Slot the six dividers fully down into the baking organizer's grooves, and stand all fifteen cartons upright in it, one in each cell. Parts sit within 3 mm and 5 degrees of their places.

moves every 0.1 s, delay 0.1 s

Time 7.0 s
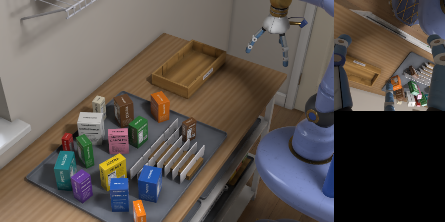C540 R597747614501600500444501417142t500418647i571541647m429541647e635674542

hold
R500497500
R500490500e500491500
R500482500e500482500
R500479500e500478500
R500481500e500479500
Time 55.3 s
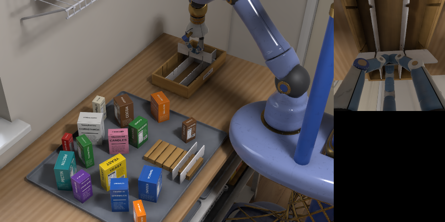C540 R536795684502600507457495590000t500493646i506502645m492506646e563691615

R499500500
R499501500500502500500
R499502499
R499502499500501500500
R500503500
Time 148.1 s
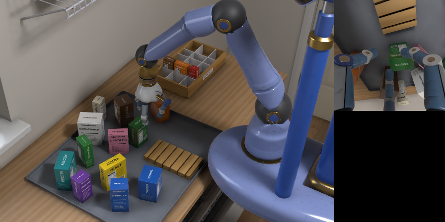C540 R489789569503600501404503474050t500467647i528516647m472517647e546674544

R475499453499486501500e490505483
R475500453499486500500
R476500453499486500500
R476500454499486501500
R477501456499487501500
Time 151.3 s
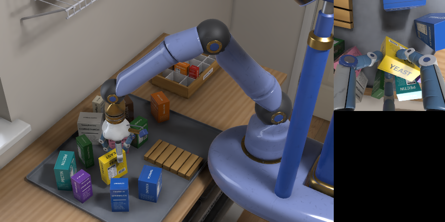C540 R467789526501600500424501435032t500477645i522511646m478511646e535681530

R500498501
R501489502
R503478505
R509469515500499500500
R515466527500498500500
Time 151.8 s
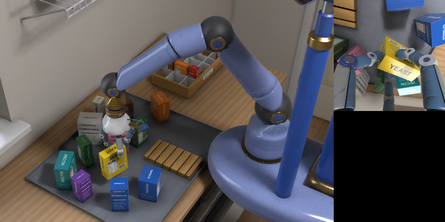C540 R468783528501600500424500435032t500477645i522511646m478511646e537679531

R520471538499498500500m511496495
R523479544499498500500
R525486547500497500500
R526490549500497500500i488497496
R526493549500498500500m511497496
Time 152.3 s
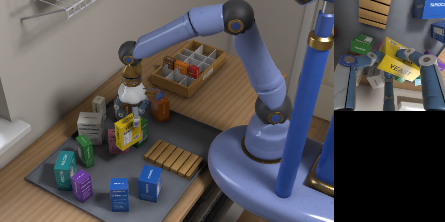C540 R480770550500600499427499431032t500477645i522511646m478511646e551671539

R526495549500498500500
R526496549500497500500
R526496549500497500500
R526496549500497500500
R526496549
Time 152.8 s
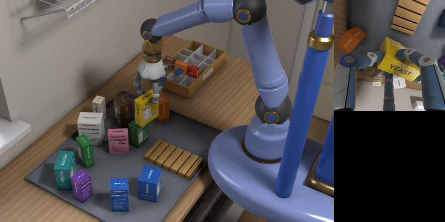C540 R492768575499600498430498428032t500477645i522511646m478511646e560668546

R526496550500498500500e501501509
R526497549500497500500e499502510
R525496549501497500500e499502514
R525496550501498500500
R526496549500498500500
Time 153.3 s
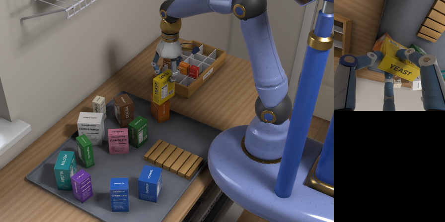C540 R508766605499600497435497424032t500477645i522511646m478511646e561668552

R526496549500497500500
R526496549501497500500
R525496549501498500500
R526496549501498500500
R526496549501497501500i488497495
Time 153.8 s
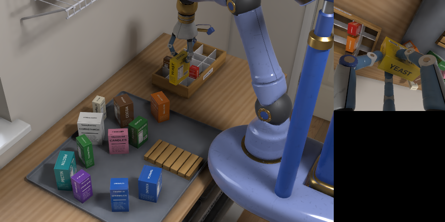C540 R521764629499600496438497422032t500477645i522511646m478511646e559672565

R526496550500497501500
R526497550500497500500
R525500550501498500500m512497496
R525503548501498500500
R523509545501498501500
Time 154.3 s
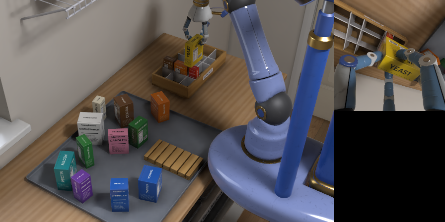C540 R537764659498600496443496418032t500477645i522511646m478511646e559682583

R520515539501498501500
R513518526501498500500m512497495e500521521
R506517513
R501510504
hold
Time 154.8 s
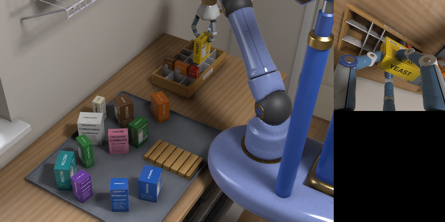C540 R545772674498600496445495416032t500477645i522511646m478511646e561694597

R500500499
hold
R500500500
R500504500t500502500
R500509500500499499500
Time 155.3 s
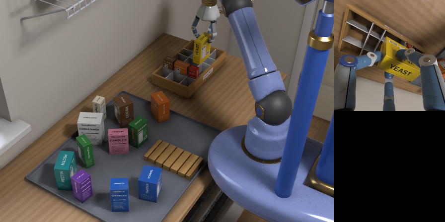C540 R545772674498600496445496417032t500477645i522511646m478511646e560694597

R500516500
R500521500t500503499
R500519500
R500514500
R500507500
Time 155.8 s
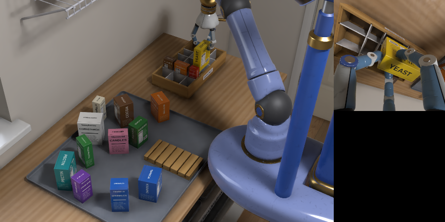C540 R545782674499600496446496416032t500477645i522511646m478511646e559697599

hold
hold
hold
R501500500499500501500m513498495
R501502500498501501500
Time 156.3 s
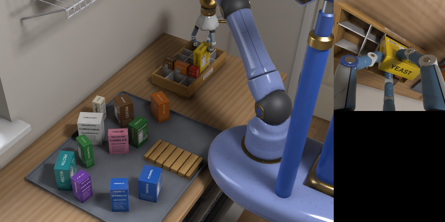C540 R545783674499600496446496416032t500478645i522511646m478511646e559697599

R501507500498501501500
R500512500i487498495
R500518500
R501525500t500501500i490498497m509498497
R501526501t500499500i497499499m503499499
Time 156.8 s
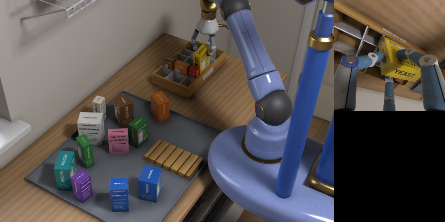C540 R545788674497600494445493417031t500479644i522511645m479512645e560699601

R501521501t500498500i501500500m500500501
R501512501t500497500m499500500
Rt500497500i501501500m499501500
Rt500497500i502501500m499501499
Rt500494501i505504500m495503500
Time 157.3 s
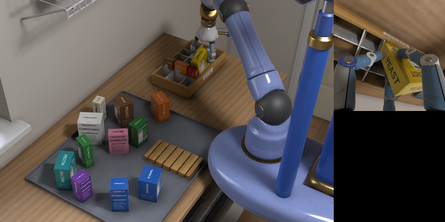C540 R545796674497600494445493417036t500476645i524511646m476513646e559703603

Rt500492501i505505500m494504500
Rt500493502i504504501m496503501
Rm498502501
Rt500498501
Rt500499500i500501500
R499496499503500498500
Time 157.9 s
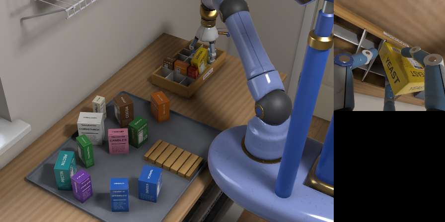C540 R545796674497600494445494417051t500467647i530516647m471516646e559702603

R499492498505500496500
R499490497507500495500
R499490497508500495500
R498490496508500495500
R497490495508500495500
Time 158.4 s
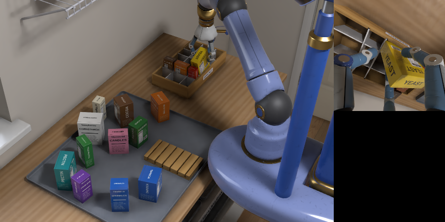C540 R545793674503600503445504417052t500466646i529517647m471517647e556697597

R497491495508500495500
R496493494508500494500e485491481
R495495492508500494500e484493480
R495495492507500495500t500503500i498499500m502499500e486493481
R496496494506500495500t500508500i493496500m507496500e489495485
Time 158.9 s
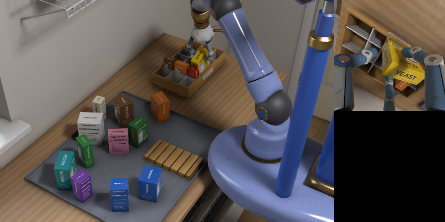C540 R543788671513597519447524419052t500466646i529517647m471517647e550690587

R497497496505500496500t500504500i497498500m503499500e491496488
R498499497503500498500t500504499i494496498m506497498
Rt500502500i498499500m502499500
Rt500504500i496498500m504498500
Rt500504501i501501501m499501501
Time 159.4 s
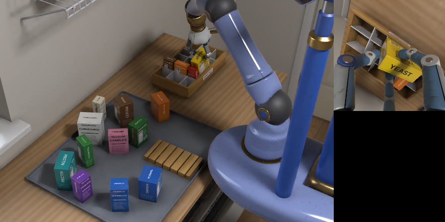C540 R542787669518595527448532421038t500473646i524513646m476514646e546689582

Rt500499500i499500500m501500500
Rt500502499i495497498m505497498
Rt500505497i491495496m510494496
R500499500t500507497i489494495m511493495
R501498501499500501500i490495496
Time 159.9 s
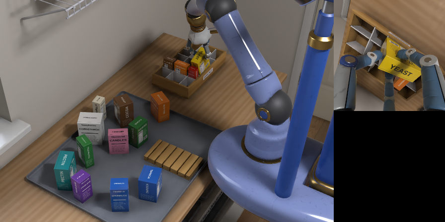C540 R542787669518595526448532421034t500477645i522512646m477512646e546689582

R501497502497500502500m510496496
R502496504495500503500
R503496505493500504500
R504495505493500505500
R503495505493500506500
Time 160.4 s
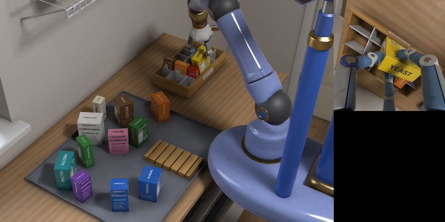C540 R542786670515597520447524419032t500478645i522511645m478512646e549690586

R503496504493500505500
R503497504494500504500
R501498503495500504500i490496496m510496496
hold
R501499500499500501500
